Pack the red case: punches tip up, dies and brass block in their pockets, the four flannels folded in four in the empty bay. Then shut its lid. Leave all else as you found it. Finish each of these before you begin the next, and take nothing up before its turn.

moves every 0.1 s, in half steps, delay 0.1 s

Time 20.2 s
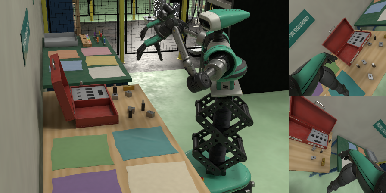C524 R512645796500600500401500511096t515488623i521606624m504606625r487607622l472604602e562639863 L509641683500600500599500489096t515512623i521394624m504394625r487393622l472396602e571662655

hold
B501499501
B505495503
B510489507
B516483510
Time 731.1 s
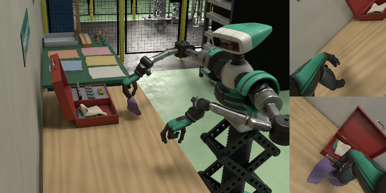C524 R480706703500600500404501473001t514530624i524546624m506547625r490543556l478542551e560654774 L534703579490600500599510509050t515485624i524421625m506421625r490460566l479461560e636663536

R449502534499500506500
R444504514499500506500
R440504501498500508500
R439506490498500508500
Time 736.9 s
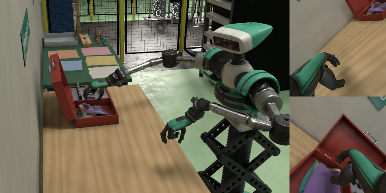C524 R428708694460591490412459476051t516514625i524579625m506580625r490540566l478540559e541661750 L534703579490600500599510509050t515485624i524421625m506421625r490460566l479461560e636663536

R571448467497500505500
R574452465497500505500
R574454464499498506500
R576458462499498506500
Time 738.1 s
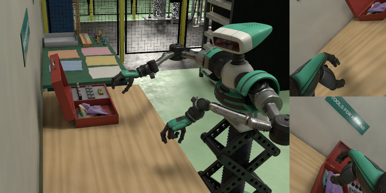C524 R468683675449585487418447478051t516514625i524579625m506580625r490540566l478540559e551656765 L534703579490600500599510509050t515485624i524421625m506421625r490460566l479461560e636663536

R502498498
hold
hold
R500500498498500500500
R501502494495500497500
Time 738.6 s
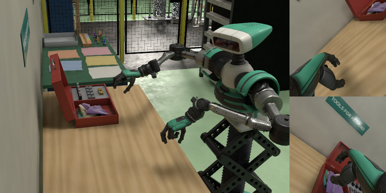C524 R469683675449585486418447478051t516514625i524579625m506580625r490540566l478540559e551656765 L534703579490600500599510509050t515485624i524421625m506421625r490460566l479461560e636663536

R505504489489500493500
R508504481482498488500
R513506472473498482500e497498497
R515506462465498476500e495494495
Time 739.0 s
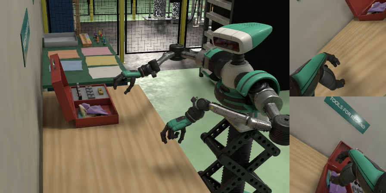C524 R470683672453586480416449481051t516514625i524579625m506580625r490540566l478540559e551657765 L534703579490600500599510509050t515485624i524421625m506421625r490460566l479461560e636663536

R518504455456498469500e495494495
R522496448449500462500e494494492
R527492443440502456500e492494490
R529482437434504448500e492494490
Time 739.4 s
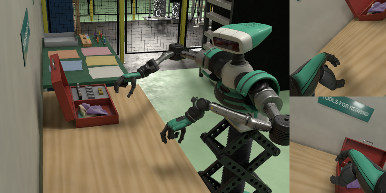C524 R475684662471585455407465493051t516514625i524579625m506580625r490540566l478540559e550656764 L534703579490600500599510509050t515485624i524421625m506421625r490460566l479461560e636663536

R531472435427506442500e492494490
R530456433422508435500e491492488
R527444436418510430500e491494488
R520428441413512423500e491492488
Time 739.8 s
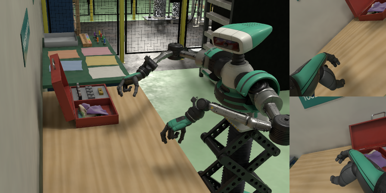C524 R481679650495564423400498505051t516514625i524579625m506580625r490540566l478540559e548654762 L534703579490600500599510509050t515485624i524421625m506421625r490460566l479461560e636663536

R512418447410514416500e489492485
R500406457410516410500e489492485
R489398469407518405500e489488483
R475398482404518398500e491488486
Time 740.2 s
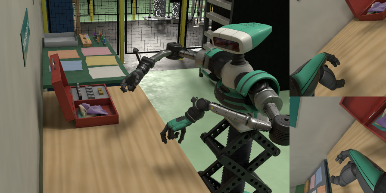C524 R485659636505498400420560494051t516514625i524579625m506580625r490540566l478540560e546653758 L534703579490600500599510509050t515485624i524421625m506421625r490460566l479461560e636663536

R462398495403516396500e489490483
R451406507403516394500e489492483
R440416519401514393500e491488484
R434428528401514393500e491488484
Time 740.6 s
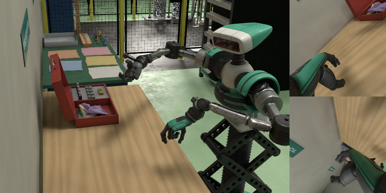C524 R476637635470444423474582450051t516514625i524579625m506580625r490540566l478540560e544650755 L534703579490600500599510509050t515485624i524421625m506421625r490460566l479461560e636663536

R424442538398514389500e490490481
R425460542397512392500e490490481
R431476544402512400500
R435492543405512404500
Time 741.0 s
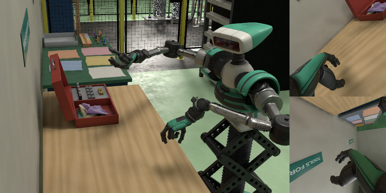C524 R460625644420449469514534407051t515514625i524579625m506580625r490540566l478540560e542647752 L534703579490600500599510509050t515485624i524421625m506421625r490460566l479461560e636663536

R442502540407514411500e493492484
R451514536410514416500e493490484
R460520532415516421500e495482485
R467528527420516426500e497486487
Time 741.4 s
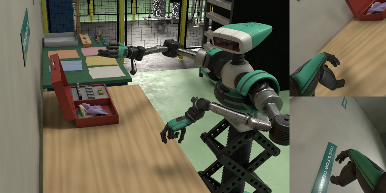C524 R447627653400499496504462408051t515514625i524579625m506580625r490540566l478540560e540645748 L534703579490600500599510509050t515485624i524421625m506421625r490460566l479461560e636663536

R474528523425518434500e498488489
R483532521432518439500e496492489
R488532516440518447500e496492489
R493524511447516455500e498490491
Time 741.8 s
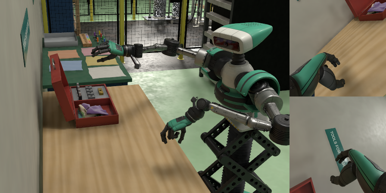C524 R441635658411545496466427440051t516514625i524579625m506580625r490540566l478540560e540643746 L535704579490600500599510509050t515485624i524421625m506421625r490460566l479461560e636663536

R496524507456514459500e498492491
R499522506465514465500e498494491
R502514502471512473500e498492491
R502514502478510481500
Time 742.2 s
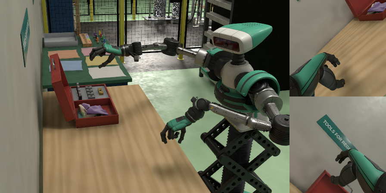C524 R441641659427567486439427470051t515514625i524579625m506580625r490540566l478540560e539642744 L534703579490600500599510509050t515485624i524421625m506421625r490460566l479461560e636663536

R502508500486506489500
R500502500493502494500
R502500500
hold
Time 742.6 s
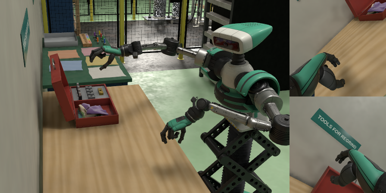C524 R441643659433572481431430481051t515514625i524579625m506580625r490540566l478540560e539642743 L534703579490600500599510509050t515485624i524421625m506421625r490460566l479461560e636663536

hold
hold
hold
B502494500
B505484500
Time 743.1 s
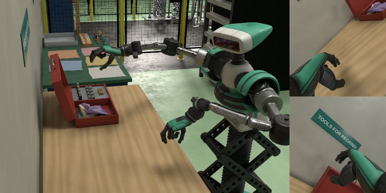C524 R441643660433572481431430481051t515514625i524579625m506580625r490540566l478540560e539642743 L534703579490600500599510509050t515485624i524421625m506421625r490460566l479461560e636663536

B510471499
B513460499
B517450499
B519443499
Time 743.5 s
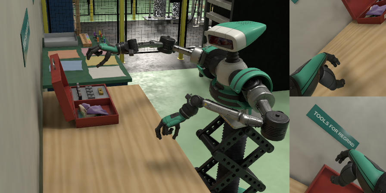C524 R434643671433572482431430481051t515514625i524579625m506580625r490540566l478540560e533642752 L527703590490600500599510509050t515485624i524421625m506421625r490460566l479461560e630663545

B521437499
B521435499
B521434499
B521437498
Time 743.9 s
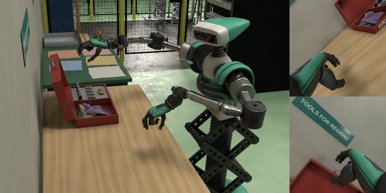C524 R419643694433572482431430481051t515514625i524579625m506580625r490540566l478540560e519642774 L512703613490600500599510508050t515485624i524421625m506421625r490460566l479461560e616663567

B519441499
B517449499
B514458499
B510470499
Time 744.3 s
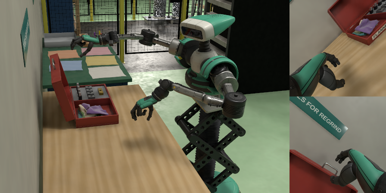C524 R405643715433572482430431482051t515514625i524579625m506580625r490540566l478540560e505642795 L498703633491600499599509508050t515485624i524421625m506421625r490460566l479461560e601663588

B506482499
hold
hold
hold
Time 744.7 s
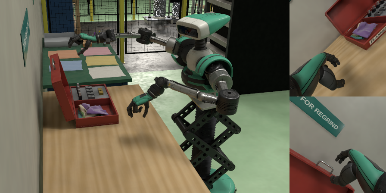C524 R402643721433572482430430482051t515514625i524579625m506580625r490540566l478540560e501642803 L494703639490600499599510508050t515485624i524421625m506421625r490460566l479461560e596663595

hold
hold
hold
hold
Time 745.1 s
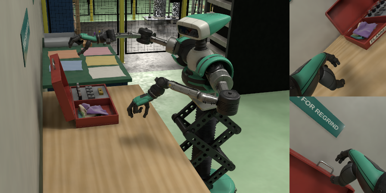C524 R402643721433572482431430482051t515514625i524579625m506580625r490540566l478540560e501642803 L494703639490600500599510508050t515485624i524421625m506421625r490460566l479461560e596663595

R500498498
hold
hold
R486506497t500502500i500498500m500498500
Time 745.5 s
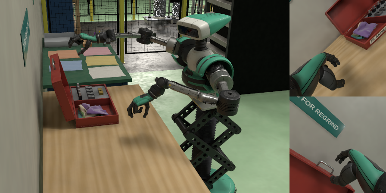C524 R402643720433572482431430482051t515514625i524579625m506580625r490540566l478540560e501642803 L494703638490600500599510508050t515485624i524421625m506421625r490460566l479461560e596663595

R471512493t500508500i500493500m500493500
R450520486t500504500i500495500m500495500
R437526481t500510498i499495499m500496499r500500499l501500499
R431530480t499502500i500498500m500498500r500501500l501500500
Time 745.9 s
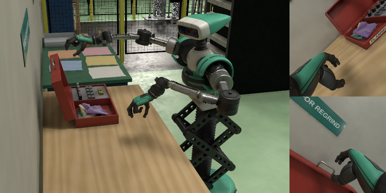C524 R395646718433572482430431481040t516519625i524574625m506574625r490540566l478540559e499643799 L494703639490600500599510508050t515485624i524421625m506421625r490460566l479461560e596663595

R430530482t499504500i500495500m500495500r500501500
R438524484t500502500r500500501
R450520486500500500500t500504500i500498500m500498500e493504441
R463514490t501517496i499493499m500493498r500500498l500500498e497500452
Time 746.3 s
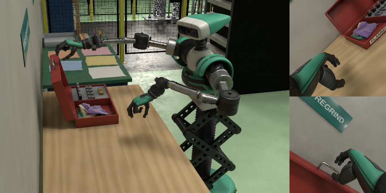C524 R381651715433572482430431481031t515524624i524569625m506570625r490541566l479540559e495646786 L494703639490600500599510508050t515485624i524421625m506421625r490460566l479461560e596663595

R473510494t500501500i500499500m500499500r500500499l500499500
R484504496t500506499i500496499m500496499r500500499
Rt499492502i501503501m500502501r500500501l500500501
Rt500495501
